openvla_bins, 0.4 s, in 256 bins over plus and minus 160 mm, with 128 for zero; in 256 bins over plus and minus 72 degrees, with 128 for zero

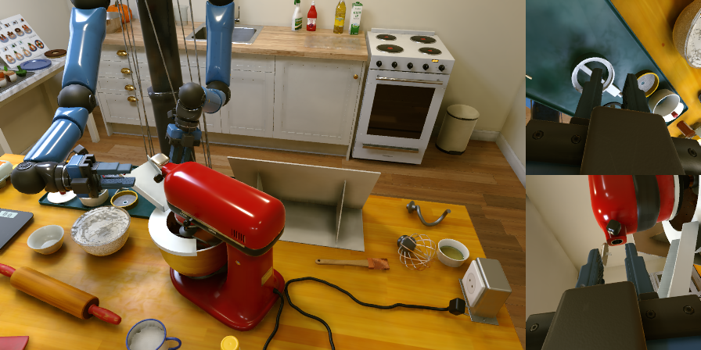R -321 1 867, 100 -3 7, -2 80 60, 29. L -267 -35 1147, -27 88 38, -84 -2 -55, 27. Base. Camera 837, 1 -80 -60

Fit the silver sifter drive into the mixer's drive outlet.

128 128 128 128 128 128 78 116 136 167 172 80 127 72 128 128 128
